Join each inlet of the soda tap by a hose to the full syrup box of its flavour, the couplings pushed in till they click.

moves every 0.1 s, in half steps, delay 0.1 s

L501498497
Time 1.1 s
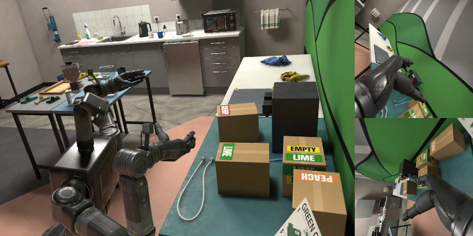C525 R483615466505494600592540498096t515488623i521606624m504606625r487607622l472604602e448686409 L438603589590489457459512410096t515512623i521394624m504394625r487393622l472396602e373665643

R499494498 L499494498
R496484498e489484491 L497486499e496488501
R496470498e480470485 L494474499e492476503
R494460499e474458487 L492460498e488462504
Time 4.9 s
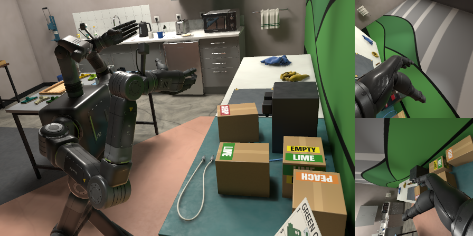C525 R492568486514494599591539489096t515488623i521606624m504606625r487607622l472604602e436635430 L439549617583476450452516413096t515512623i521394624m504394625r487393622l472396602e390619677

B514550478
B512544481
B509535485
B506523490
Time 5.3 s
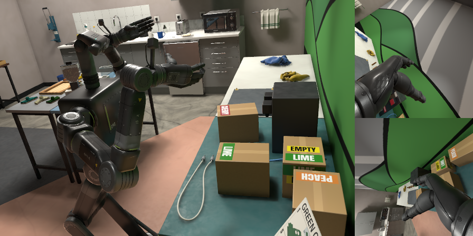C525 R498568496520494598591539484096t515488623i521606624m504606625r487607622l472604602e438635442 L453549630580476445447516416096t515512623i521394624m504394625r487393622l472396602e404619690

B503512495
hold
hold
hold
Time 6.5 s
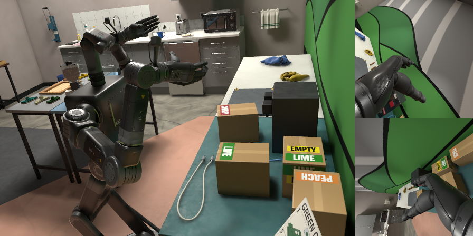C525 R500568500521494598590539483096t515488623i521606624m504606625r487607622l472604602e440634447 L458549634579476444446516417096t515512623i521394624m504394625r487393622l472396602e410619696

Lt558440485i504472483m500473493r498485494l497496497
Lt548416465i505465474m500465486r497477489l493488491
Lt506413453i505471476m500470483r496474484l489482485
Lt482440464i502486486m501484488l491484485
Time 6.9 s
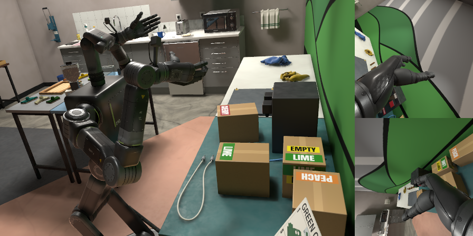C525 R500568500521494598590539483096t515488623i521606624m504606625r487607622l472604602e440634447 L458549635579476444446516417063t580442601i525366607m504362616r485374614l468390598e410619696

Lt484473483i501495494m501491492l494490489
Lt491491495i500504503m500497497l498497496
Lt497499501i499521511m500512508r500505503l500501500
Lt501502502i498543510m500538515r502524511l502513510
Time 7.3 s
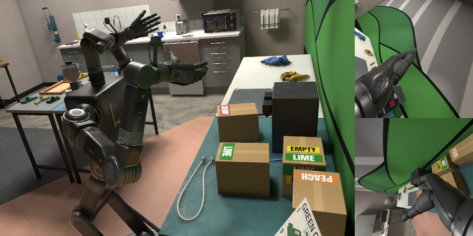C525 R500568500521494597590539483096t515488623i521606624m504606625r487607622l472604602e440634447 L458549635579476444446516417029t562400576i526361602m505350605r483362604l460377585e410619696

Lt502504503i497549502m500553507r503545508l505533513
Lt503503501i498535493m500545498r503548498l506544505
Lt504503501m500526494r502534491l505535497
Li500506497l503519494
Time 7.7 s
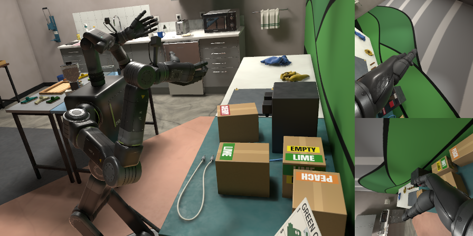C525 R500568500521494597590539483096t515488623i521606624m504606625r487607622l472604602e440634447 L458549635579476444446516417000t562402578i523413609m504403616r486406613l465410599e410619696

Lt502502501i500503498m500506497l501507498
Lt500501501l501505498
hold
Ri501500500r500487501l500497502
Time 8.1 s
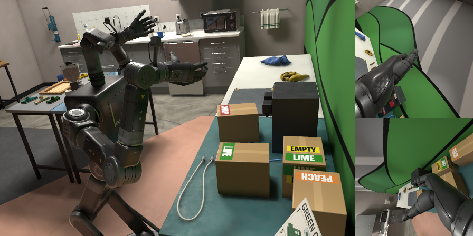C525 R500568500521494597590539483096t515488623i521606624m504606625r487607622l472604602e440634447 L458549635579476444446516417000t564404579i523419605m505415612r487421606l468429593e410619696

Ri502500500m501500500r500460494l502476507
Ri502500500m502500500r502439468l506444494
Rr503449451l507439465
Rr502476453l504462454
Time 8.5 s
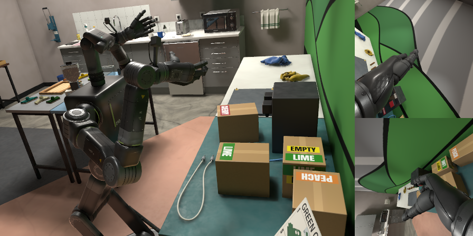C525 R500568500521494597590539483096t515488623i523605624m505606625r487564614l474576609e440634447 L458549635579476444446516417000t564404580i523419605m505416611r487421606l468431591e410619696

Rr501495474l501490464
Rl500500488
Rt500501500i501497501m500499500r500500497l501501495
R502508506496498501500t500506501i501490501m500493500 L506484501497506499500
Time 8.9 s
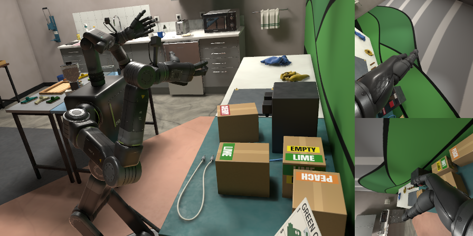C525 R500568500521494598590539483096t515488623i523606624m506606625r490540567l478538562e440634447 L458549635579476444446516417000t564404580i523419605m505416611r487421606l468431591e410619696

R504518519487498502500t500511501i500485501m500488500 L510464508494512499500
R504530534478496500500t500515501i500488500m500488500 L522446511494522499500
R505538545471494500500t500513500i500489500m500488500 L537436511493530500500
R505546553465492502500t500512500i500489500m500488500 L558436503493534500500
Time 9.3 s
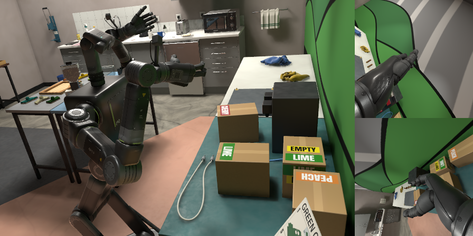C525 R500572504520503598590538481079t515499624i524591626m506595625r490540566l479539560e440634447 L459543636574474438439514422000t564404580i523419605m505416611r487421606l468431591e415618696

R505548557463492503500t500513500i500489500m500488500 L578442493496536501500
R504558555465492502500t500513500i500489500m501488500 L592458478499536503500
R506572554464494501500t500511500i500489500m501488500 L602474468503534505500
R505574545468494500500t500509500i500495500m500493500 L590502472509526506500e538502495
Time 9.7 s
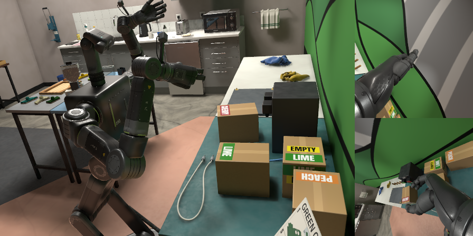C525 R501585517513531594591534476046t515516624i524576626m506579625r490540566l479539560e444631450 L476531634554474420419510443000t564404580i523419605m505416611r487421606l468431591e437614696

R505568535473494499500t500502500i500496500m500495500 L566532483516514506500e466516507
R503568532477494499500t500502500m500497500 L549550498521506505500
R501574536474494498500t500506499i500495499m500496499l500500499 L547564504525502505500
R502584542472494498500t500501500i500499500m500499500 L554578504531502506500
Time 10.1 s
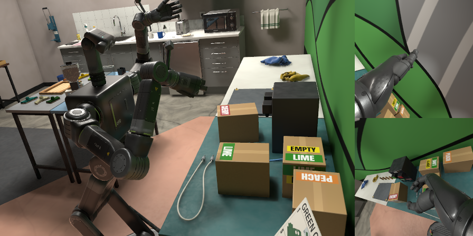C525 R502599525510547588592529474035t515521624i524571626m506572625r490540566l479539560e445633451 L489537630546485412413513452000t564404580i523420605m505416611r487421606l468431591e432616696

R506590544470494499500t500501500 L561584504535502508500
R510592542470494499500t500498500i500502500 L564584504535500508500
R510594542470494499500 L566584503535500508500
R505594543469494497500 L562584501535502508500
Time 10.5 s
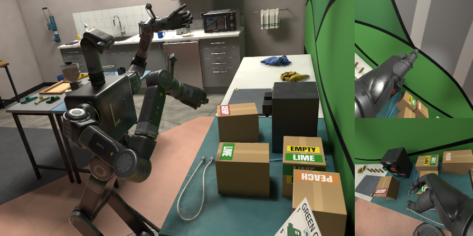C525 R503619534507564576594522473032t515524624i524570625m506571625r490540566l479539559e447637454 L501555632545507411412519457000t564404580i523420605m505416611r487421606l468431591e424619697

R505594543469494497500 L560584502535502508500
R506592544471494496500 L560584502535502508500
R505592545471494496500 L562584501535500508500
R505594545471494496500 L563584500536500507500
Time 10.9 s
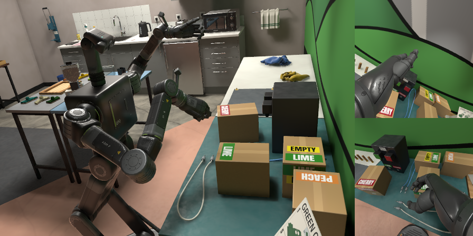C525 R505639543505580560595514473033t515523624i524570625m506571625r490540566l479539559e450642460 L514574633542531415410525464000t564404580i523420605m505416611r487421606l468431591e423619697

R506596544469494494500 L562584498536502507500e527494501
R506594544469494494500 L560582500533502506500e533496499
R505594545471494496500 L562584501533500506500
R505596545472494495500 L562586501535500505500
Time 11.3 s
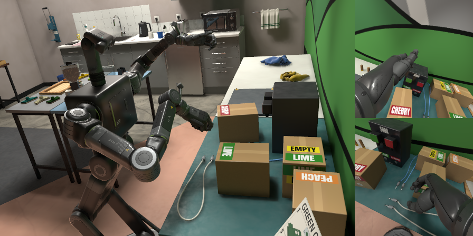C525 R506660552505591541597506475033t515523624i524570625m506571625r490540566l479539559e455646469 L527593634539553425408529473000t564404580i523420605m505416611r487421606l468431591e429617697

R508596540474496494500e518518554 L560584500535502505500
R513594537475496495500e515516550 L560582500535502505500
R524592525483496497500e507524541 L560584500535502505500
R532590512492498498500e498530528 L560584500533500506500
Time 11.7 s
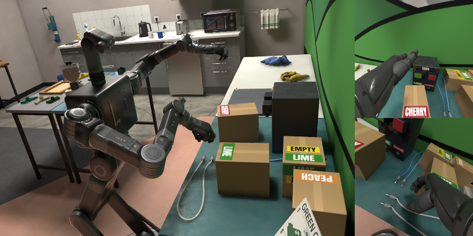C525 R509681561507597523598498479033t515523624i524570625m506571625r490540566l479539559e458650479 L541612635536572440407531482000t564404580i523420605m505416611r487421606l468431591e438616696

R529580507e493530522 L561584497533500506500
R521568510499500498500e494526523 L561584497535502505500
R513554515 L559584498535502505500
R506542515 L559584501535500505500
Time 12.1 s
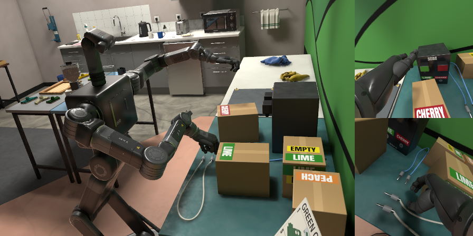C525 R515699563507598518598497480033t515523624i524570625m506571625r490540566l479539559e457656485 L554631636531586460405530491000t564404580i523420605m505416611r487421606l468431591e450617692

R501522512 L559584501534500503500
R498508504 L560586500534502503500
L559584498534502503500
L555582499531502503500
